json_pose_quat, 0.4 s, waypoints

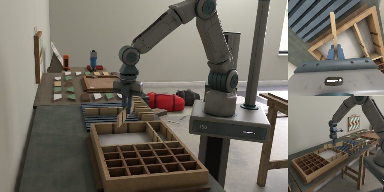R 372 -372 110, -2 -1 -100, 0 100 -1, 8. Base. Camera 1538 -55 502, -94 -20 -26, -22 97 5
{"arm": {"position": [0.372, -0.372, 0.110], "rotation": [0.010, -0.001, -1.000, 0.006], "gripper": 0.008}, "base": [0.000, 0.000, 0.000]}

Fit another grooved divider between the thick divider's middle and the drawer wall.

{"arm": {"position": [0.425, -0.331, 0.097], "rotation": [0.012, 0.220, -0.975, 0.006], "gripper": 0.000}}
